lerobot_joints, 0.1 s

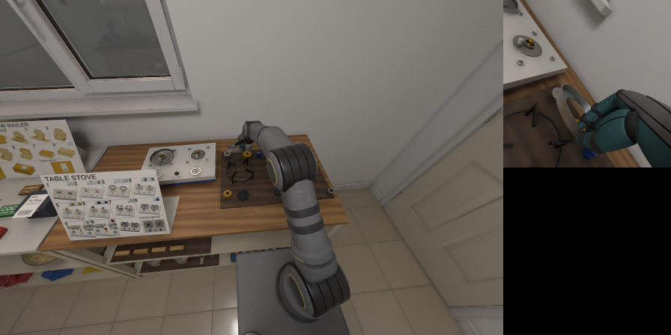R joints -15 38 -5 79 10 26 -9, 630 133 191, 0 1 -100, 97 24 0, 0, tips 11 36 104, 19 47 105, 3 46 106. Torso joints 585. Base. Head -6 49. Camera 18 151 755, 66 -7 -75, -10 -100 0
{"j1.pos": -14.9, "j2.pos": 38.2, "j3.pos": -5.1, "j4.pos": 79.0, "j5.pos": 10.2, "j6.pos": 26.3, "j7.pos": -9.2, "grip.pos": 0, "thumb_x.pos": 11.0, "thumb_y.pos": 35.6, "thumb_z.pos": 104.0, "index_x.pos": 19.1, "index_y.pos": 46.9, "index_z.pos": 105.1, "middle_x.pos": 3.0, "middle_y.pos": 46.1, "middle_z.pos": 105.5, "t1.pos": 584.9, "forward.pos": 0.0, "left.pos": 0.0, "turn_left.pos": 0.0, "pan.pos": -5.7, "tilt.pos": 48.8}

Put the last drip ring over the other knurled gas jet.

{"j1.pos": -14.9, "j2.pos": 38.1, "j3.pos": -5.1, "j4.pos": 79.1, "j5.pos": 10.2, "j6.pos": 26.2, "j7.pos": -9.3, "grip.pos": 0, "thumb_x.pos": 15.0, "thumb_y.pos": 48.6, "thumb_z.pos": 99.0, "index_x.pos": 18.1, "index_y.pos": 36.9, "index_z.pos": 101.1, "middle_x.pos": 4.1, "middle_y.pos": 34.1, "middle_z.pos": 98.5, "t1.pos": 585.0, "forward.pos": 13.0, "left.pos": 56.5, "turn_left.pos": -0.1, "pan.pos": -5.7, "tilt.pos": 48.7}
